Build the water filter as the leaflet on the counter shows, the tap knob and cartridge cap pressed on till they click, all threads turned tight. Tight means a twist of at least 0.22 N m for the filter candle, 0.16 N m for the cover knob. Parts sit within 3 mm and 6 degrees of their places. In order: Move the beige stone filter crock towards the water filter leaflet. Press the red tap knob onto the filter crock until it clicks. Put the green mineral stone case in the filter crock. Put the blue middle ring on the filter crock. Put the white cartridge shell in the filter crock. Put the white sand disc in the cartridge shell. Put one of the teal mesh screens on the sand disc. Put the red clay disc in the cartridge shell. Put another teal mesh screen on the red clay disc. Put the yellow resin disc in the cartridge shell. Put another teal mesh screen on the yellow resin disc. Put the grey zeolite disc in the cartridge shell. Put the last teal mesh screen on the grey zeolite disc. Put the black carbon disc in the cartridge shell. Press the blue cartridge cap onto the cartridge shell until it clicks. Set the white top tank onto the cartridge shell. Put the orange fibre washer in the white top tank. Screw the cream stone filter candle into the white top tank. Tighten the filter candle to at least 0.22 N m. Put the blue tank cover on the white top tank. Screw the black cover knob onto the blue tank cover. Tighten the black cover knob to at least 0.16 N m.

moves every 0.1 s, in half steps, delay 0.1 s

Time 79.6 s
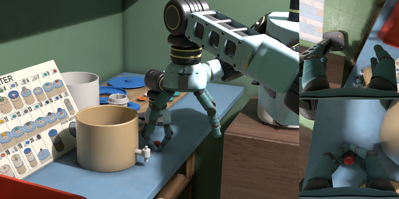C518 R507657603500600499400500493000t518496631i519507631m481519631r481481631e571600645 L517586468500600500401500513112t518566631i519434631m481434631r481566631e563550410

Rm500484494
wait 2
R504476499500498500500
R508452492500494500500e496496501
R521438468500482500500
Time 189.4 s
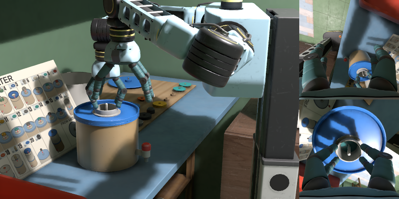C518 R468612585500600500598500518053t519465631i519535631m481535631r481466631e491558658 L483586522500600501401500513112t518566631i519434631m481434631r481566631e530550464

R536474596e527482590
R546496623
R552510636
R553520639
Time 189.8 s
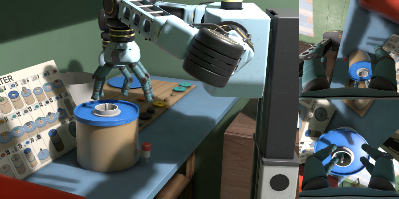C518 R472608600499600499598501518057t519463631i519537631m481536631r481464631e495555670 L483586522500600501401500513112t518566631i519434631m481434631r481566631e530550464

R553526639
R554532637
R554536637
R554538637
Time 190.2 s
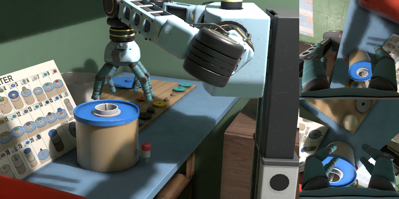C518 R480612621499600499598501518057t519463631i519537631m481536631r481464631e507557691 L483586522500600501401500513112t518566631i519434631m481434631r481566631e530550464

R552540636
R552542636
R552542634
R552542634
